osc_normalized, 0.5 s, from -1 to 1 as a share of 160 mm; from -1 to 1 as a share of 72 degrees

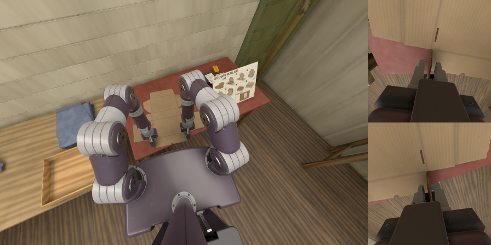R 344 -123 64, -1 0 -100, -1 -100 0, 26. L 347 129 63, -1 0 -100, -1 -100 0, 27. Base. Camera 6 -15 906, 44 -11 -89, -24 -97 0

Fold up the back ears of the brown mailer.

[-0.003, -0.002, 0.211, 0.000, 0.000, 0.000, 0.46, -0.006, -0.001, 0.209, 0.000, 0.000, 0.000, 0.44, 0.000, 0.000, 0.000]
